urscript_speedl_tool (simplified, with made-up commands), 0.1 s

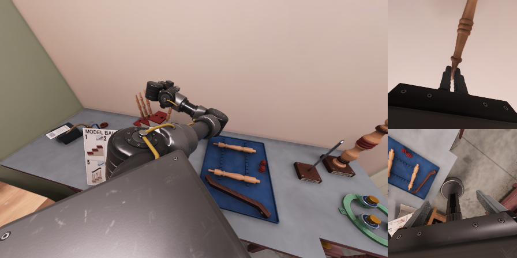R 395 193 20, 0 100 0, 50 0 -87, 110. L -102 344 740, 40 33 86, -85 -23 48, 9. Base. Head 60 42. Camera 758, 0 67 74, 100 0 0

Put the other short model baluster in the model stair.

right: speedl(in_tool([0.000, 0.000, 0.000, 0.00, 0.00, 0.00]), a=5)
right: rq_move(0)
left: speedl(in_tool([-0.009, 0.227, -0.051, -0.26, -0.36, -0.35]), a=5)
left: rq_move(255)
set_base([0.000, 0.000, 0.00])
set_head([0.00, 0.00])
